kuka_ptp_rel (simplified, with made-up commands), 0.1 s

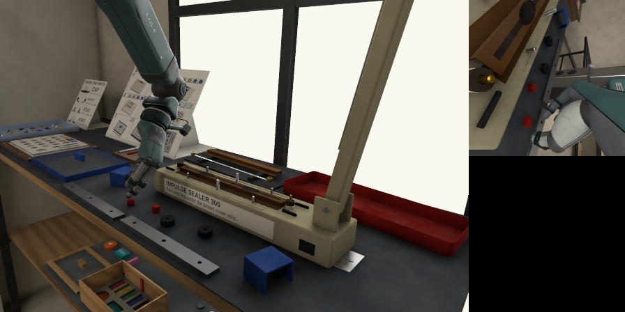R joints 44 60 79 83 127, 387 -295 44, 14 53 -84, -99 8 -12, 16, tips 15 25 124, 15 69 125, 6 44 74. Torso joints 700. Base. Camera -293 -224 310, 87 -39 -28, -40 -92 3

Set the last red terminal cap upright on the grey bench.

PTP_REL {A1 0.00, A2 -0.07, A3 0.11, A4 -0.05, A5 0.00}
